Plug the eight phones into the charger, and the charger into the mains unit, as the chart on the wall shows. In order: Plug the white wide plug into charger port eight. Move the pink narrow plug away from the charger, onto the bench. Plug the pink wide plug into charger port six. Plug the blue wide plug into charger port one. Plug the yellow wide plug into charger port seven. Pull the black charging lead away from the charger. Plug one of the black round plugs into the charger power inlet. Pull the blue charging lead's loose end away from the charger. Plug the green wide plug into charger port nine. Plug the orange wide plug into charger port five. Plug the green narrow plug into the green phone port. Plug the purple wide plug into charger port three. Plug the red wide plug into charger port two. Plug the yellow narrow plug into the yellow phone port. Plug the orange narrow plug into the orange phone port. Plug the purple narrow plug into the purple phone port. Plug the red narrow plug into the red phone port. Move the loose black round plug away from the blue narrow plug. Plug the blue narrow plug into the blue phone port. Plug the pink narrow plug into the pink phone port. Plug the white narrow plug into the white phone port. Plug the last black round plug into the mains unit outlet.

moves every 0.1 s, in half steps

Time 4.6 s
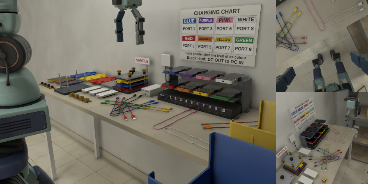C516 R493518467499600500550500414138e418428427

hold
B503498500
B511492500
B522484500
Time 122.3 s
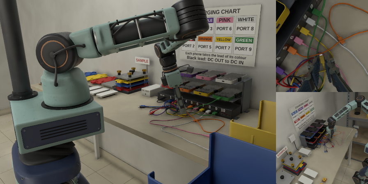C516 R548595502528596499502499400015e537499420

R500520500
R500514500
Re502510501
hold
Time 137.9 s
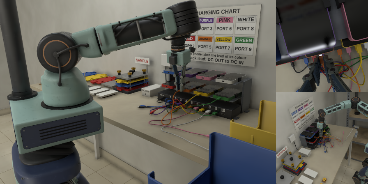C516 R550577531508599513570504429011e535499435

hold
hold
R507500505
R501500503
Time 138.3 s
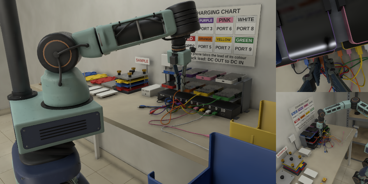C516 R550577532508599513570504429011e535499436

R500500500e503506493
R496500498
hold
hold
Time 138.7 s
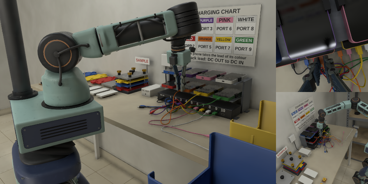C516 R550577532510598515570504429011e536500434

R496500498497500501510
R496500498497500501508
hold
R501500498
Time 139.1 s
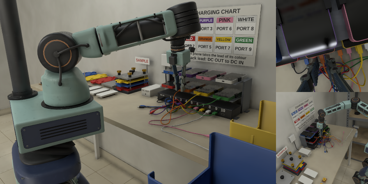C516 R550577532509599514570503429019e536500435

R501498498
R497484497
R490472493502496501500
R481474494503480499500
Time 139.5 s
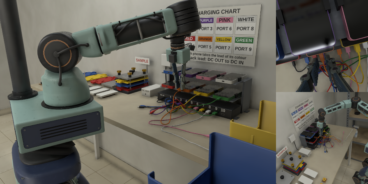C516 R549574531509599514571504430019e535498433

R472484494503462499500
R464492497503446497500e505510478
R459498499503434497500e507520479
R459502499503428497500e507522484
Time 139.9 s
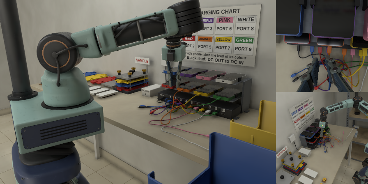C516 R543572530506598519590503456019e536499428

R461506500503428497500e506520487
R455514502503428497500e506528492
R454520506504428500500e505534502
R457524507504426500500e505536504
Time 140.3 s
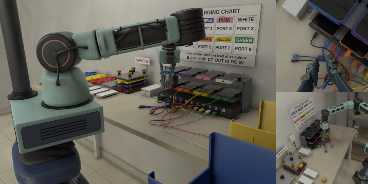C516 R532574530494597522599502517019e538505427

R467524505504428500500e504540506
R479526504504428502500e502542514
R487530505505428504500e500538524
R492534508505430502500e499540528
